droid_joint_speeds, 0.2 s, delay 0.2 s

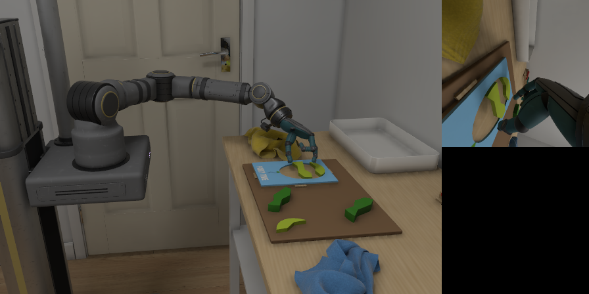R joints -59 93 -88 88 -119 -39 162, 596 -52 54, -11 -69 -72, 98 -18 3, 34, tips 13 7 105, 12 69 106, 5 37 62. Torso joints 497. Base. Camera 279 -1014 490, 9 92 -37, 99 -11 -1

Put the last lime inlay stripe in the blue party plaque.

[0.01, 0.00, 0.00, -0.01, 0.00, 0.00, 0.00, 0.60, 0.000, 0.000, 0.000, 0.000, 0.000, 0.000, 0.000, 0.000, 0.000, 0.000, 0.000, 0.000, 0.00]
